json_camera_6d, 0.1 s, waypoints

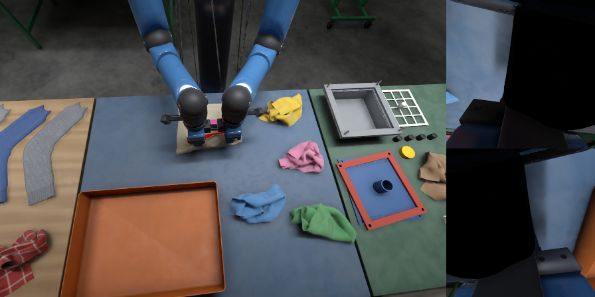R -91 -29 719, -6 39 92, 13 92 -38, 18. L 22 -41 731, -6 39 92, -13 -92 38, 18. Base. Camera 704, 6 -39 -92
{"right": {"position": [-0.091, -0.029, 0.719], "rotation": [0.990, -0.095, 0.104, 0.128, 0.916, -0.380], "gripper": 0.018}, "left": {"position": [0.022, -0.041, 0.731], "rotation": [-0.990, 0.095, -0.105, -0.128, -0.918, 0.376], "gripper": 0.018}, "base": [0.000, 0.000, 0.000]}

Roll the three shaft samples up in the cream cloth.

{"right": {"position": [-0.093, -0.045, 0.718], "rotation": [0.989, -0.103, 0.105, 0.136, 0.913, -0.385], "gripper": 0.015}, "left": {"position": [0.021, -0.056, 0.731], "rotation": [-0.990, 0.094, -0.104, -0.127, -0.915, 0.382], "gripper": 0.015}, "base": [0.000, 0.000, 0.000]}
